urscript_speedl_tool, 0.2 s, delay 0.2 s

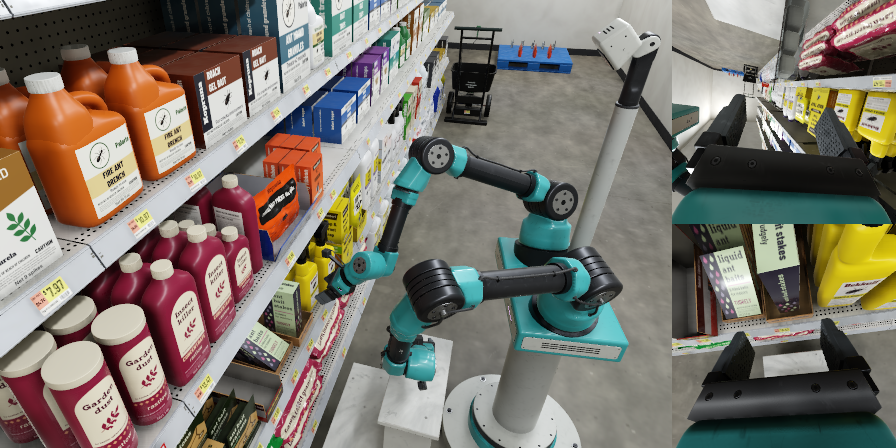R -47 987 1128, -69 69 22, 30 0 95, 82. L 236 1125 1021, 7 50 86, -100 0 8, 85. Camera 1212, -1 54 84, 100 1 0

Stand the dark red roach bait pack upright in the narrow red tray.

speedl(in_tool([0.000, 0.000, 0.000, 0.00, 0.00, 0.00]), a=5) # right
rq_move(32) # right
speedl(in_tool([0.004, -0.001, 0.007, 0.00, 0.00, 0.00]), a=5) # left
rq_move(24) # left
